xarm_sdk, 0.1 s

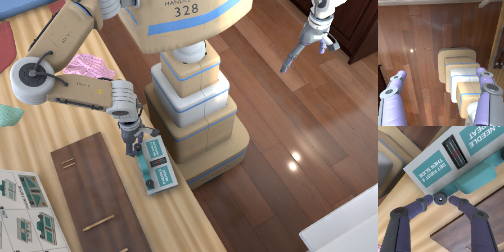R 263 -348 771, 0 0 -100, 67 -75 0, 28, tips 0 -23 146, 0 22 147. L 357 200 972, 0 0 -100, 0 -100 0, 126, tips 0 75 146, 0 -74 147. Base. Camera 797 -446 1778, -44 24 -86, 50 87 -1
right.set_servo_cartesian([263.0, -347.6, 771.4, -179.9, 0.0, 41.8])
right.set_gripper_position(189)
right.move_thumb(0.0, -22.6, 146.3)
right.move_index(0.0, 22.1, 146.8)
left.set_servo_cartesian([356.6, 199.9, 971.6, -180.0, 0.1, 0.0])
left.set_gripper_position(850)
left.move_thumb(0.0, 74.6, 146.0)
left.move_index(0.0, -74.0, 146.6)
base.move(0.0, 0.0, 0.0)

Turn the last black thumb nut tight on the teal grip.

right.set_servo_cartesian([263.0, -348.0, 771.8, -179.8, 0.0, 41.8])
right.set_gripper_position(192)
right.move_thumb(0.0, -23.0, 146.4)
right.move_index(0.0, 22.2, 146.8)
left.set_servo_cartesian([356.7, 199.9, 971.6, -180.0, 0.2, 0.0])
